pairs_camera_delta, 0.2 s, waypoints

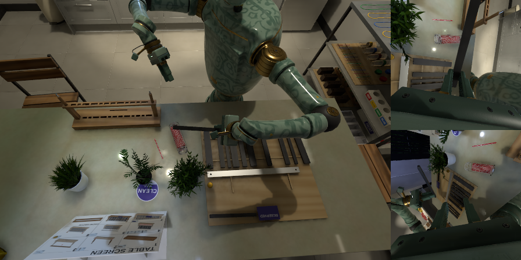R -113 -221 841, 40 83 40, -47 -19 86, 36. L 91 0 819, -38 -2 92, 6 -100 0, 15. Base. Camera 1013, 2 -48 -88

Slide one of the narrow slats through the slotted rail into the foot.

R: position x=+0 y=+0 z=+1 rotation rx=+0.6 ry=+0.0 rz=+0.7 | L: position x=-46 y=-24 z=+31 rotation rx=-4.5 ry=-3.8 rz=+19.9 grip=-15 | base forward=+0 left=+0 turn_left=+0.0
